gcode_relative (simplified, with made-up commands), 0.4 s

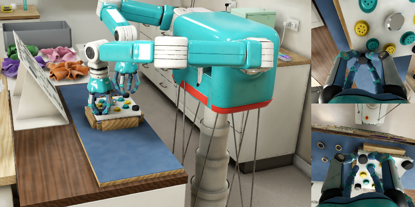R 362 -81 99, -1 0 -100, 64 77 -1, 34, tips 0 -24 123, 23 0 123, 0 24 123, -24 0 123. L 499 38 83, -1 0 -100, -86 -50 1, 21, tips 0 17 122, 17 0 123, 0 -17 122, -16 0 122. Base. Camera 847 1300 656, -37 -84 -39, -92 39 3

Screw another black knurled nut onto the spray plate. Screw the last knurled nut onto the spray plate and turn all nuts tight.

T1 G91 G1 X2.4 Y-30.9 Z21.2 A0.3 B-0.2 C7.1 S59.1
T1 M100 (thumb) 0.0 -12.0 0.2
T1 M100 (index) 12.4 0.0 0.4
T1 M100 (middle) 0.0 12.3 1.1
T1 M100 (ring) -13.5 0.0 0.6
T2 G91 G1 X0.2 Y0.4 Z13.2 A0.0 B0.0 C0.0 S27.4
T2 M100 (thumb) 0.0 4.0 0.7
T2 M100 (index) 4.7 0.0 -0.2
T2 M100 (middle) 0.0 -4.8 -0.2
T2 M100 (ring) -4.6 0.0 -0.2
